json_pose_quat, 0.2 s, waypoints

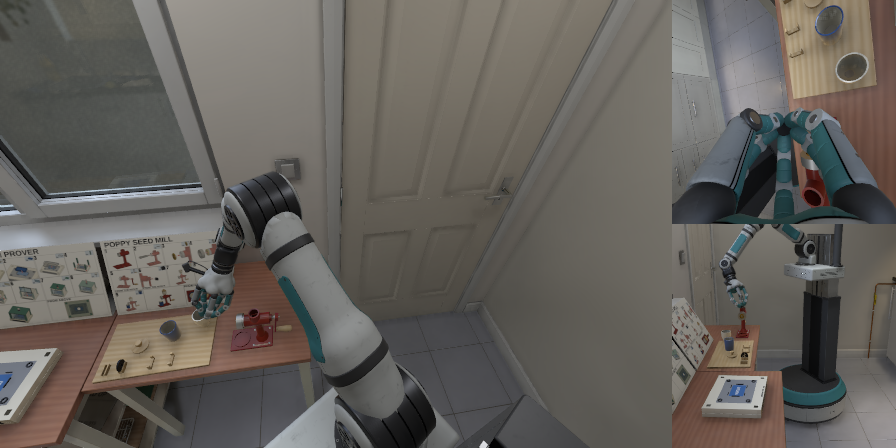R 615 147 954, -10 55 -83, -18 -83 -53, 14, tips 0 -14 147, 14 -4 146, 9 12 147, -9 12 147, -14 -4 146. Base. Camera 9 135 1731, 58 -47 -67, -63 -78 0
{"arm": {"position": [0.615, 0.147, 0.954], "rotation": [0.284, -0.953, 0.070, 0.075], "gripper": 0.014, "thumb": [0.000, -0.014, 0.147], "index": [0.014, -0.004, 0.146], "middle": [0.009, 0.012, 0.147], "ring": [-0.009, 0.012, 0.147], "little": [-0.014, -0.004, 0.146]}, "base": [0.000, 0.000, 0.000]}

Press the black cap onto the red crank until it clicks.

{"arm": {"position": [0.585, 0.094, 0.964], "rotation": [0.342, -0.898, 0.243, 0.134], "gripper": 0.000, "thumb": [0.000, 0.000, 0.139], "index": [-0.003, 0.002, 0.135], "middle": [-0.002, -0.003, 0.136], "ring": [0.003, -0.003, 0.135], "little": [0.002, 0.001, 0.136]}}
